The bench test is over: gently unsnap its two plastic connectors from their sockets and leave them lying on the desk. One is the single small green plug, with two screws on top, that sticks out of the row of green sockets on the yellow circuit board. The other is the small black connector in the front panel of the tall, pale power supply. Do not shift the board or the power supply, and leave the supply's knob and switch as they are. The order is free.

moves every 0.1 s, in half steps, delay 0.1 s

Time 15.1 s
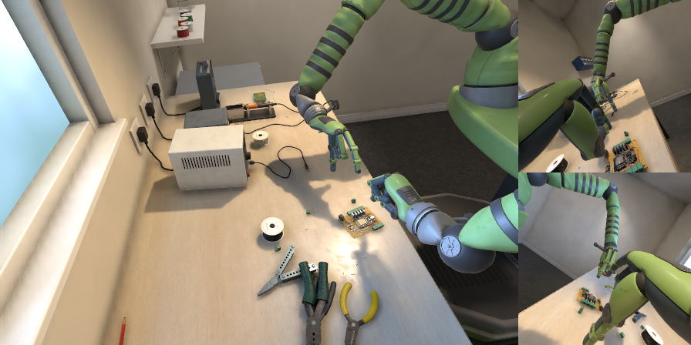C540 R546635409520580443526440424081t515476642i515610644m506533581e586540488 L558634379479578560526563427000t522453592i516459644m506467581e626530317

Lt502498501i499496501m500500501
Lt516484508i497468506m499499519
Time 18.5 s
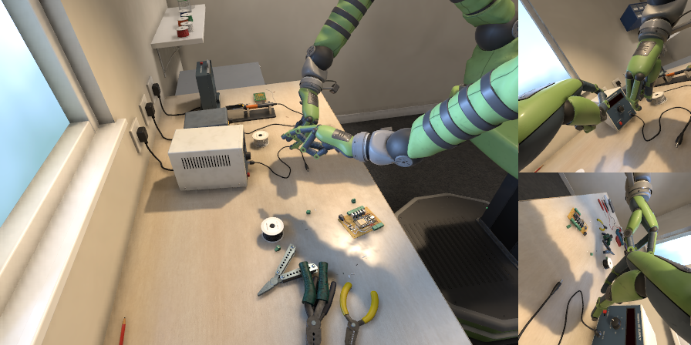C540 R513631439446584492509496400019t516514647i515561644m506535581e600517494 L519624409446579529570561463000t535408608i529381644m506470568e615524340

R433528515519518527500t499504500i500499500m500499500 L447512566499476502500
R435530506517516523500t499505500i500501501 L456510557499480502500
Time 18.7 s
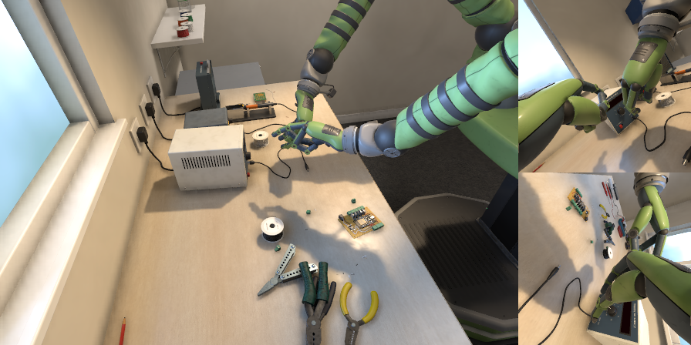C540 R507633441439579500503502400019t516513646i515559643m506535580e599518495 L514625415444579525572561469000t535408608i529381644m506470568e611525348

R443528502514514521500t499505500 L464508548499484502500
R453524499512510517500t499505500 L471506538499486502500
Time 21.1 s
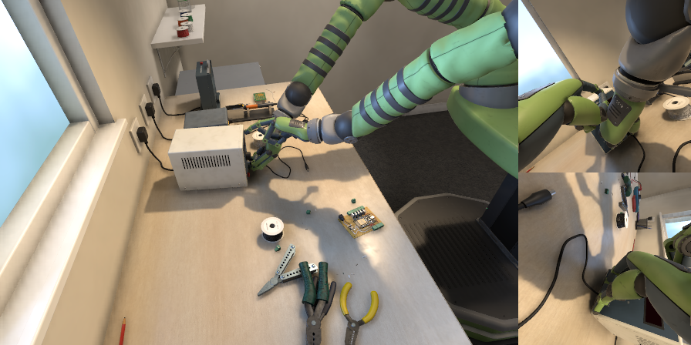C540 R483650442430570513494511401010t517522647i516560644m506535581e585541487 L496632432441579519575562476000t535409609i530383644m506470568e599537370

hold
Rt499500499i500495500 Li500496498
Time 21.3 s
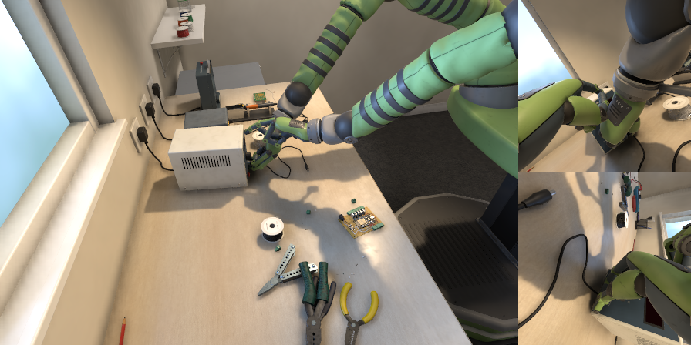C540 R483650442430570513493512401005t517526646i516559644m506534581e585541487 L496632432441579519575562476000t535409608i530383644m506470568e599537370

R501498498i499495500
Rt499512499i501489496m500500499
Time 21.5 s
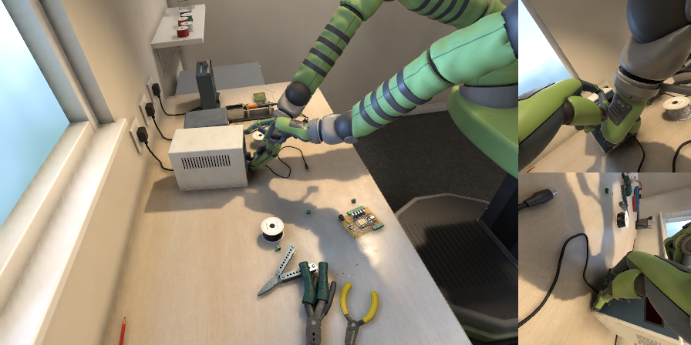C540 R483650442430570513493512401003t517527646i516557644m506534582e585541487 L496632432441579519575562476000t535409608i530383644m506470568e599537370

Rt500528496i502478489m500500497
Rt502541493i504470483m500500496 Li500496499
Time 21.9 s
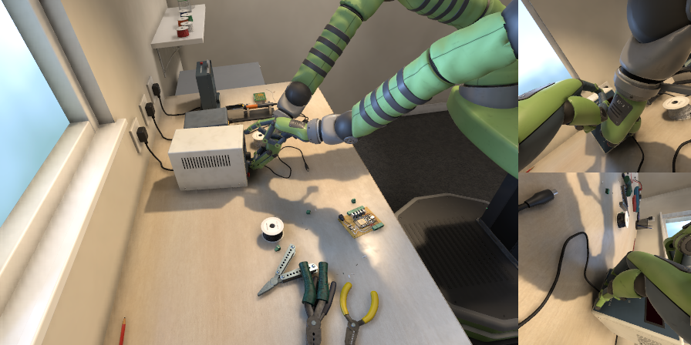C540 R483650442430570513494512401000t516532646i515555644m506535579e585541487 L496632432441579519575562476000t535409608i530382644m506470568e599537370

Ri504469483m501500496 Li500495498
hold
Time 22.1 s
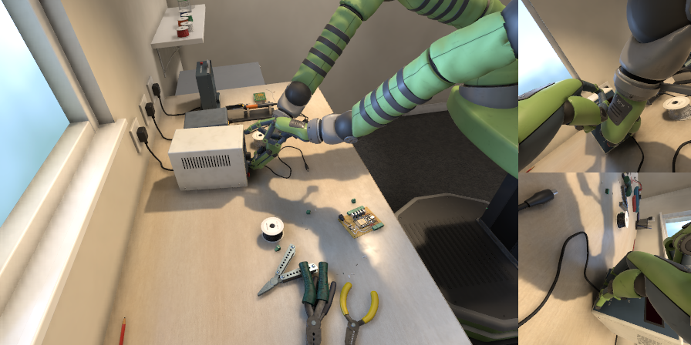C540 R483650442430570513494512401000t516533646i516556644m506536578e585541488 L496632432441579518575562477000t535409608i530382644m506470568e599537370

Rm500500496
Li500494498
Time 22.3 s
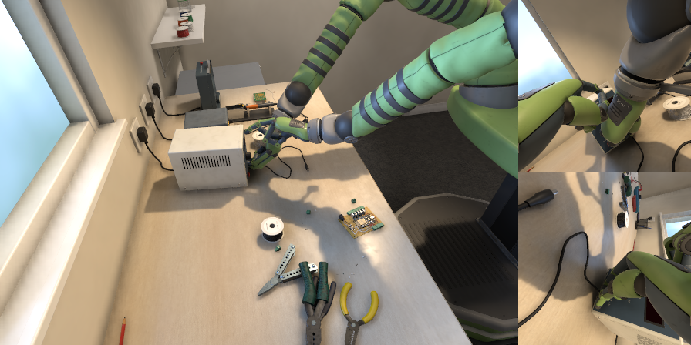C540 R483650443430570513494512401000t516533646i516556644m507536578e585541488 L496632432441579518575562477000t535409608i530382644m506470568e599537370

hold
hold
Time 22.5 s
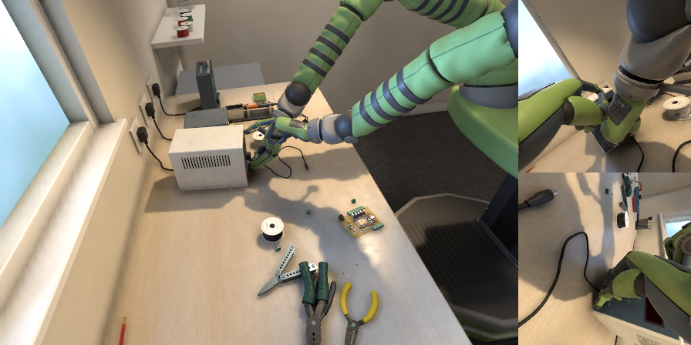C540 R483650442430570513494512401000t515534646i516555644m506536577e585541488 L496632432441579518575562477000t535409608i530382644m506470568e599537370

R504498498 L497496498
R507498498
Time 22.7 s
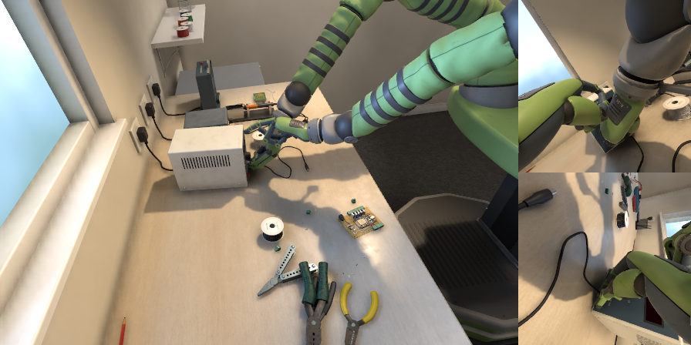C540 R483650442430570513494512401000t515534646i516555644m506536577e585541487 L496632432441579518575562477000t535409608i530381644m506470568e599537370

R510498500 L496496499i500495498
R513498500 L496498499
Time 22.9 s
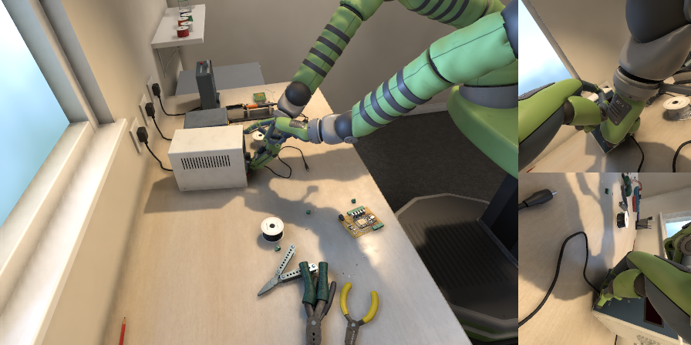C540 R483650442430570513494512401000t514534646i516556644m506536577e585541487 L496632432441579519575562477000t535409608i530381644m506470568e599537370

R516498499 L493498500
R517498498t505532495m501500496
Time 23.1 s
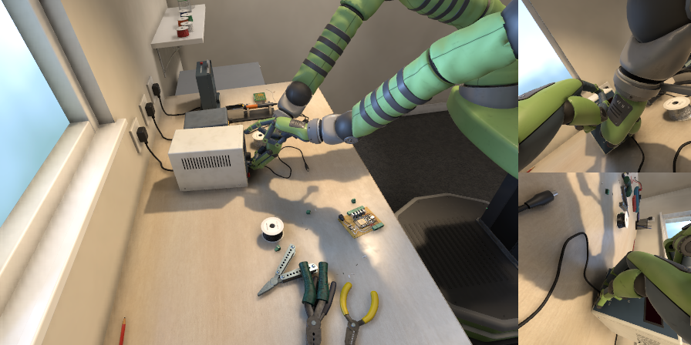C540 R483650442430570513493512401000t514534646i516556644m506536577e586540487 L496632432441578519575562477000t535409608i530383644m506470568e599537370

R520498497 L491498498i500492497
R522498497 L488500499
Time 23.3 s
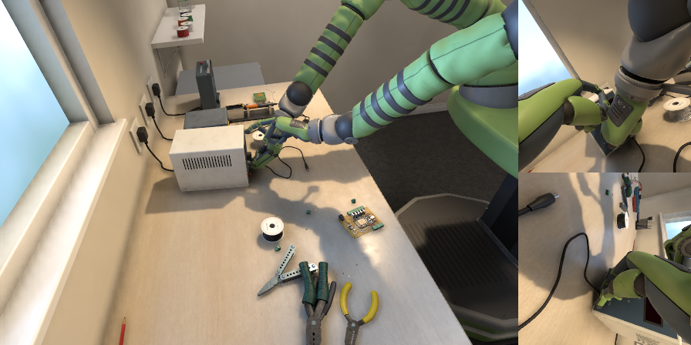C540 R484650442430570513493512401000t514535646i515556644m506536577e586540487 L496632432440578519574563476000t535409608i530384645m506470568e599537370

R522498497 Li499490496
R525500497 Li499489496
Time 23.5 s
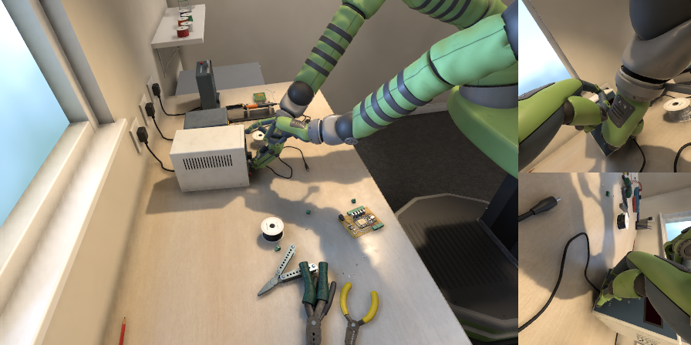C540 R485650443430570513493512401000t515536647i515556644m506536577e586539486 L496631433440577520573564476000t535409608i531385645m506470568e599538369

R522498497 Li498488496
R520498500t501523496i504474487m500500496 Li497489496
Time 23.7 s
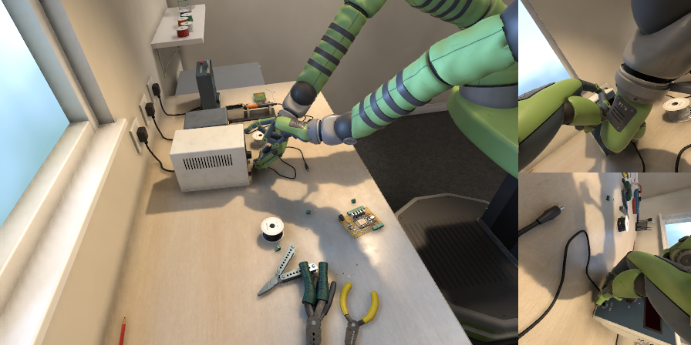C540 R487650442430570513493511401000t518536647i515557644m507536576e587538485 L495632433440578519574563476000t535409608i532383644m506470568e598538370

R518498499t500514498i503480491 Li496490496
R520498500t499508498i499483492m500500496 L495494494i495491496
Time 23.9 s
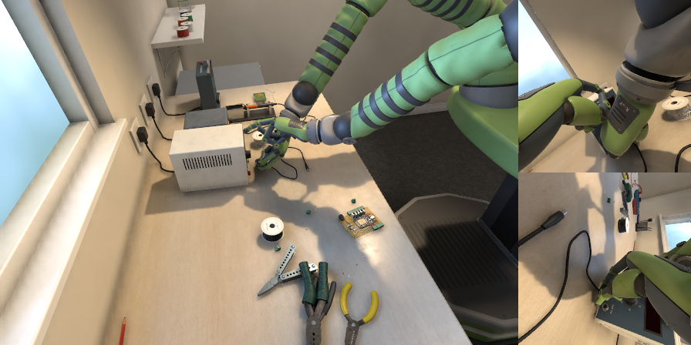C540 R489650442430570513493511401000t518535647i524557645m507536575e588537484 L495632433441578519574562475000t535409608i532381644m506470568e598538370

R520500500t501509499i492483492 L500494493
R520502500t502510499i498483492m500500496 L508492493i494492497
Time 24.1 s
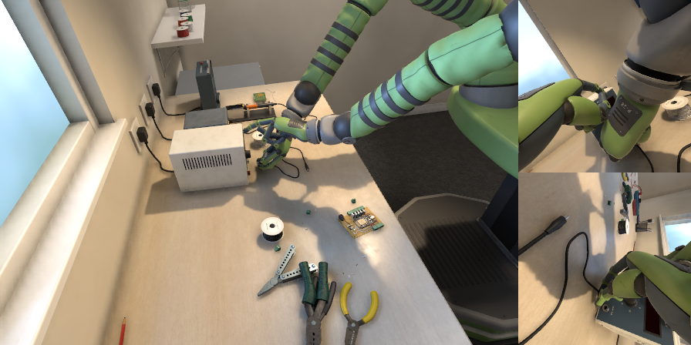C540 R490650442430570513493511401000t517533647i517556644m506536574e588536483 L495632433441578519574562475000t535409608i532380643m506470568e598538370

R518506499t502513499i501486494 L517490491i494493497
R517508501t501513499i502486494m500500496 L525486487
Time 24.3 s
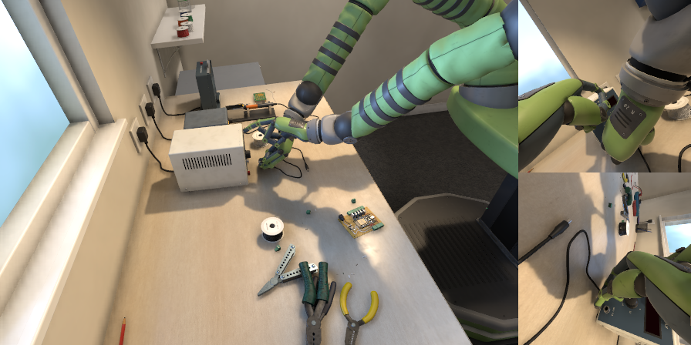C540 R492651442430570513493511401000t518532647i515556644m506536572e589535483 L496632433441578519575562475000t535409608i530377642m506470568e599537370

R514508501 L535482481i497497499
R513506500t499512499m501501496 L541478476i502505502
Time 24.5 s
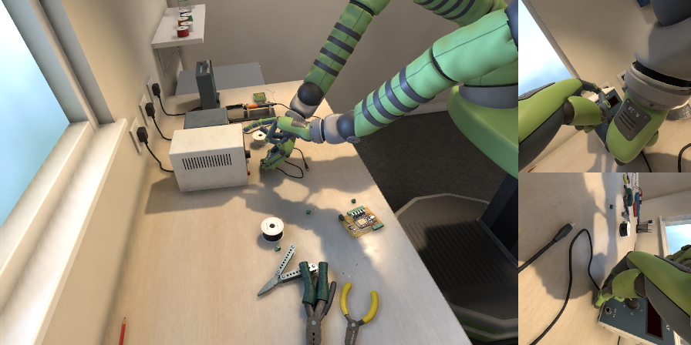C540 R493651442430570513493512401000t519533647i516556644m506536571e589535482 L498631431441578518575562476000t535409608i526373640m506470568e599536369

R508504499 L542478472i503508503
R504504498 L536476470i503507503
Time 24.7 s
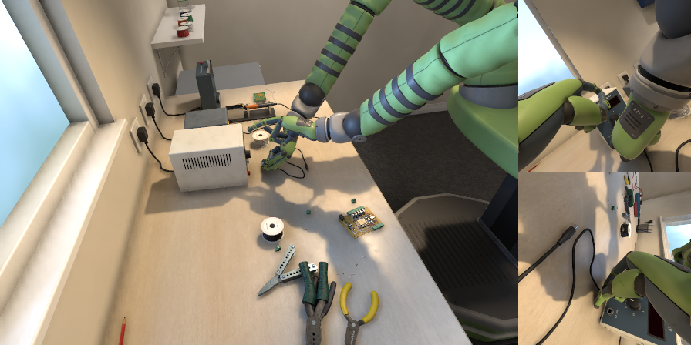C540 R493652442430570513493512401000t519533647i516556644m507536569e589534481 L501629429441579518575562477000t535409608i527376642m506470568e601533368

R503502500m500500497 L527482478
hold
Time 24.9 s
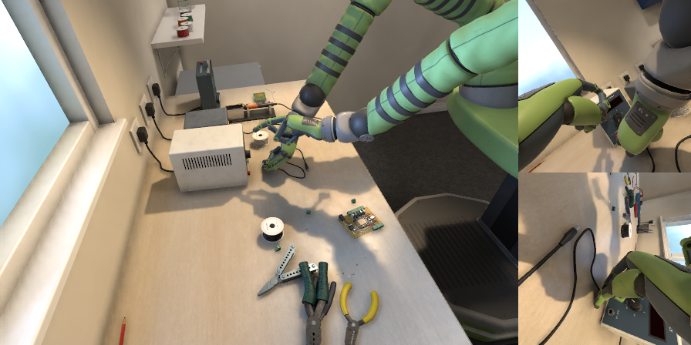C540 R494653442430570513493512401000t519533647i516556644m507536569e589535481 L504628427441579518575562477000t535409608i529380643m506470568e603531366

hold
hold
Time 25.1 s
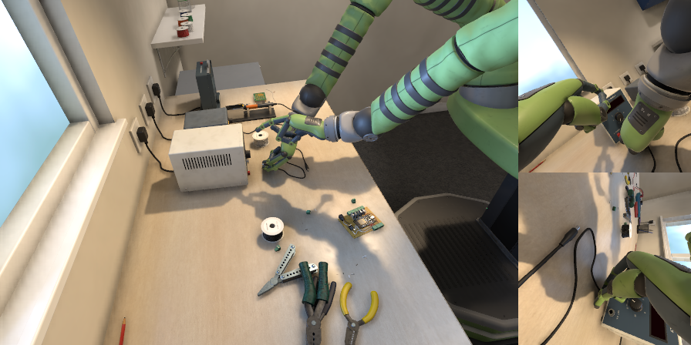C540 R494653442430570513493512401000t518533647i516556644m507536568e589535480 L505627426441579518575562477000t535409608i529381644m506470568e604529365

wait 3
R501496498 L501498498
hold
hold
L501498498
Rt498512499
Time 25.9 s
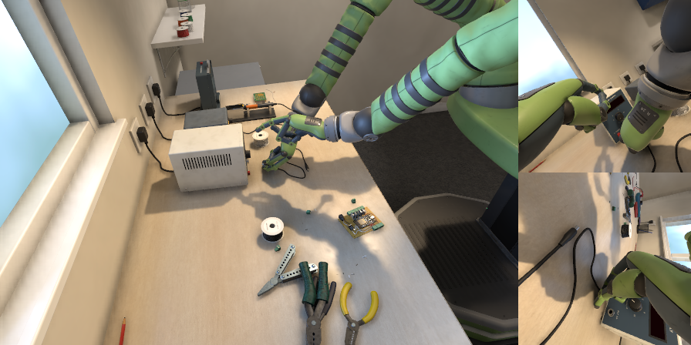C540 R494653442430570513493512401000t518533647i516556644m507536567e589535481 L505627426441579518575562477000t535409608i529381644m506470568e604529364

hold
hold
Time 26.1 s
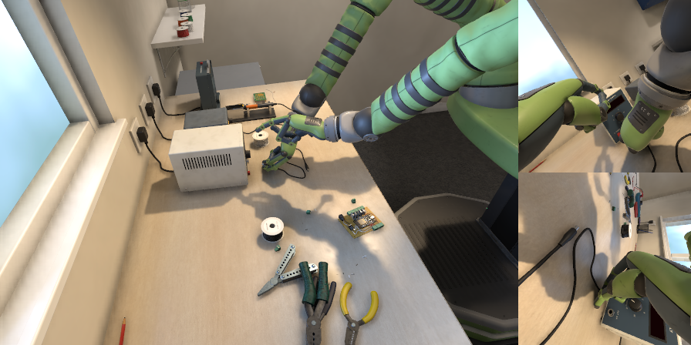C540 R494653442430570513493512401000t518533647i516556644m507536567e589535481 L505627426441579518575562477000t535409608i529381644m506470568e604529364

Rt500506499i501492497m500500499 L514494485
Rt501500500i500499500m500499500 L527490471
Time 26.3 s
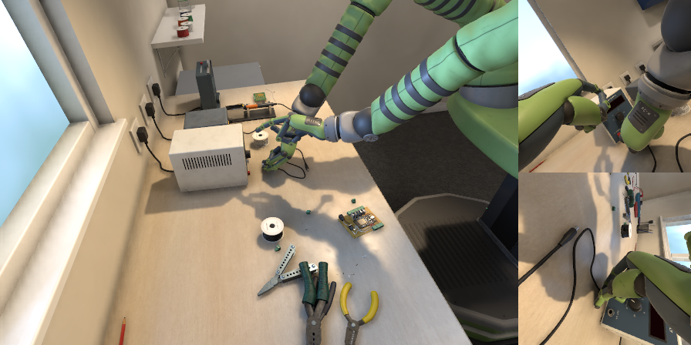C540 R494652442430570513493512401000t518533647i515556644m507536567e589535481 L505627426441579518575562477000t535409608i529381644m506470568e604529364

R503496500t500499500i500501500m500500499 L546484447
R503492500t500498500i500502500m501500500 L559480432
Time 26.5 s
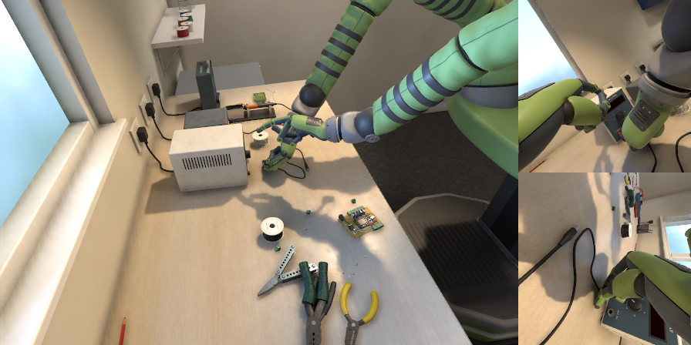C540 R494653442430570513493512401000t518532646i516556644m506536567e589535481 L506626424441579518575562477000t535409608i529381644m506470568e605528363

R507478500t500498501i500503500m500500499 L569476419
R513460500t500497501i500503500 L577474413
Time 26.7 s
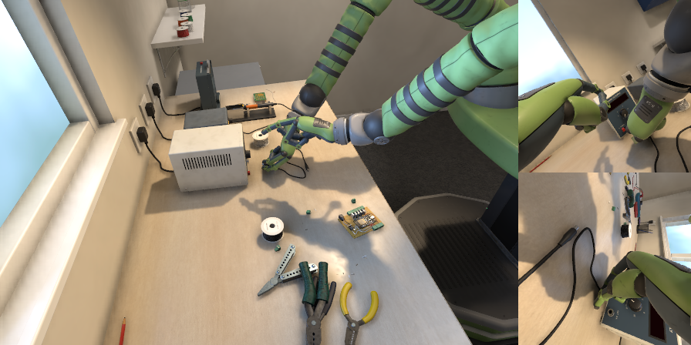C540 R494652442430570513493512401001t518531646i515558644m507536568e589534481 L510625419441579518575562477000t535409608i529381644m506470568e608525359

R530434503t498487501i500509500m500500502 L578474411
R551416506t497482500i500513500m500500505 L578474411
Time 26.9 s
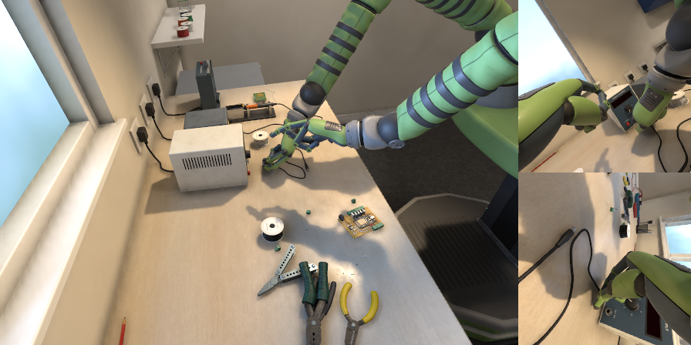C540 R494650442430570513493512401002t519530647i515559644m506536568e590533481 L516623412441579518575562477000t535409608i529381644m506470568e612521354

R570408513t497479499i500516500m500499505 L572476416
R582412515t498481498i500515500m500496506 L565478424
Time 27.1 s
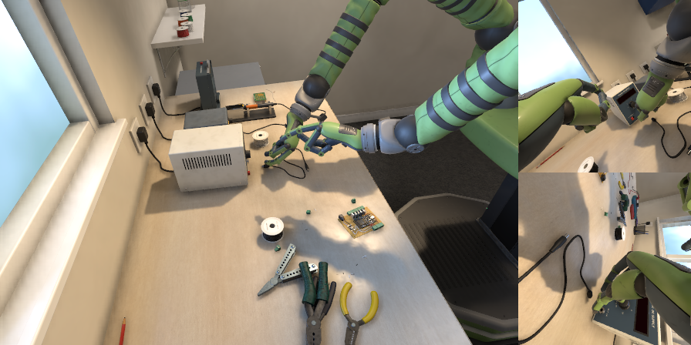C540 R497644442430570513493511401015t518521648i515566644m506535569e593527482 L523621404441579518575562477000t535409608i529381644m506470568e617517348

R579422518t498488498i500508500m500498506 L556482437
R570432513m500499505 L548484446
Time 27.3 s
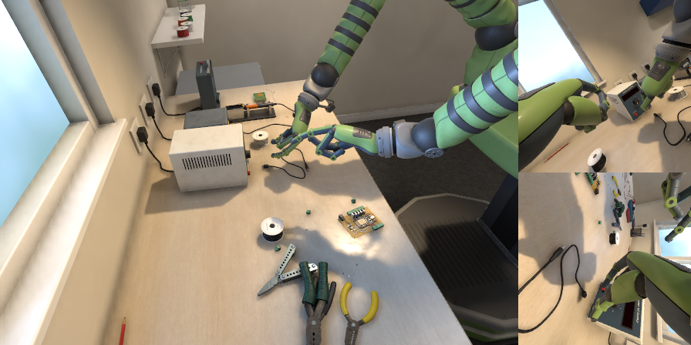C540 R504636443430570513493512401032t516508647i515577644m506534573e599519484 L528619398441579518575562477000t535409608i529381644m506470568e622514344

R557446511 L538488456
R546458510m500500503 L532490464
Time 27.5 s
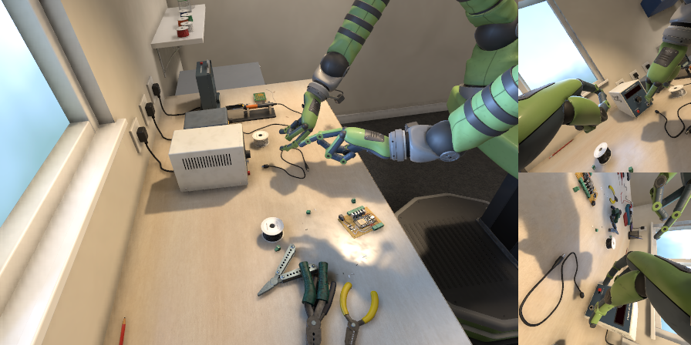C540 R510630444430570513493511401038t516503646i515580644m506533576e604513486 L532618393441579518575562477000t535409608i529381644m506470568e625512341

R529474505m500500503 L521492479
R515486504
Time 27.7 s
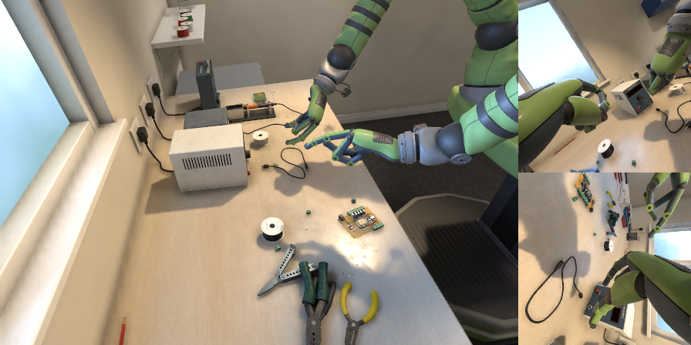C540 R514627445430570513493511401039t516502645i515580644m506533577e608509487 L535617389441579518575562477000t535409608i529381644m506470568e628511339

Rm500500503
hold
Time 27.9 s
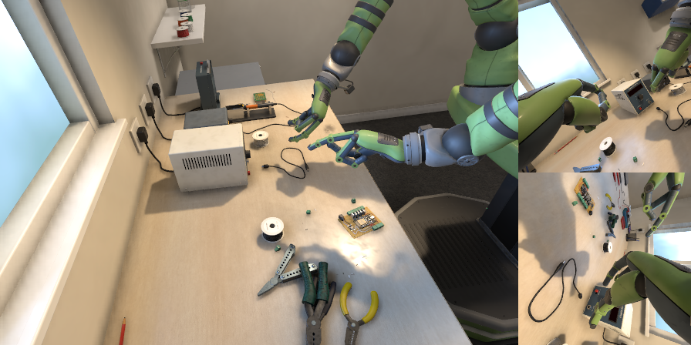C540 R516625446430570513493511401039t516502645i515580644m506533578e610508487 L536617388441579518575562477000t535409608i529381644m506470568e629510338

hold
L502498501
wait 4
L502498504
hold
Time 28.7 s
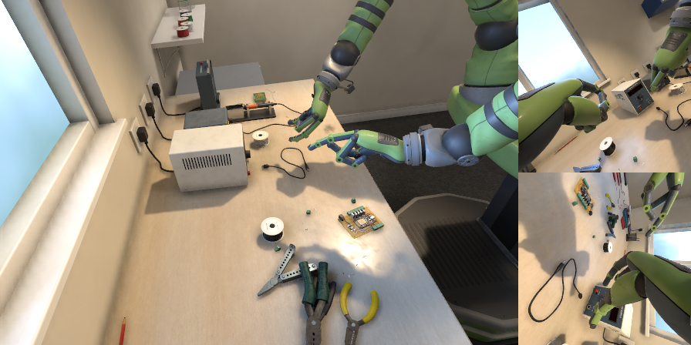C540 R516625446430570513493512401039t516502645i515580644m506533580e610508488 L536617388441579518575562477000t535409608i529381644m506470568e630510338

hold
L502498501
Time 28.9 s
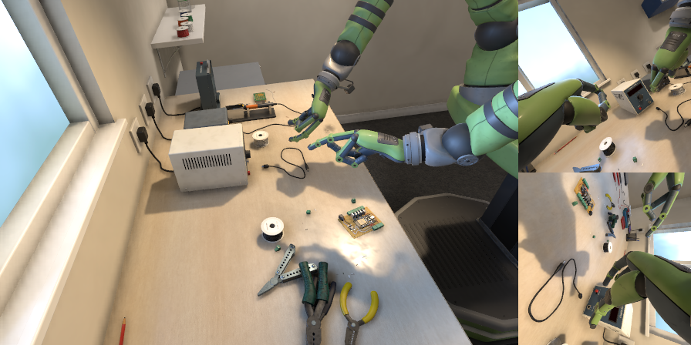C540 R516625446430570513493512401039t516502645i515580644m506533580e610508488 L536617388441579518575562477000t535409608i529381644m506470568e629510338

hold
hold
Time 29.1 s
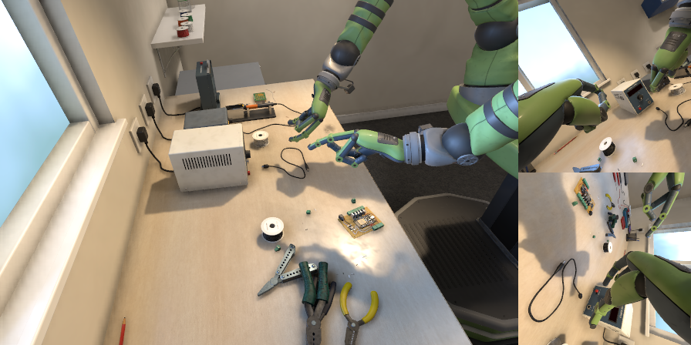C540 R515625446430570513493512401039t516502645i515580644m506533580e610508488 L536617388441579518575562477000t535409608i529381644m506470568e629510338

hold
hold
